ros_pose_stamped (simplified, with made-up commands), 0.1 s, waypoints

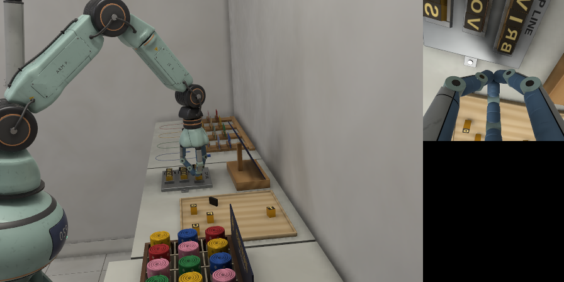R 441 246 863, 1 1 -100, 97 -25 0, 1, tips 0 -8 147, 8 5 147, -8 5 147. Base. Camera 404 -1138 1326, 6 96 -25, 99 -8 -6
pose: {position: {x: 0.4407, y: 0.2464, z: 0.8631}, orientation: {x: -0.792, y: -0.611, z: -0.006, w: 0.003}}
gripper: {position: 0.0014}
thumb: {thumb_x: 0.0000, thumb_y: -0.0083, thumb_z: 0.1466}
index: {index_x: 0.0075, index_y: 0.0046, index_z: 0.1467}
middle: {middle_x: -0.0077, middle_y: 0.0045, middle_z: 0.1466}
base: {forward: 0.0000, left: 0.0000, turn_left: 0.000}

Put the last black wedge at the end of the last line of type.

pose: {position: {x: 0.4497, y: 0.2100, z: 0.8632}, orientation: {x: -0.845, y: -0.534, z: -0.001, w: 0.001}}
gripper: {position: 0.0009}
thumb: {thumb_x: 0.0000, thumb_y: -0.0082, thumb_z: 0.1459}
index: {index_x: 0.0071, index_y: 0.0042, index_z: 0.1464}
middle: {middle_x: -0.0071, middle_y: 0.0043, middle_z: 0.1462}
base: {forward: 0.0003, left: -0.0005, turn_left: 0.000}
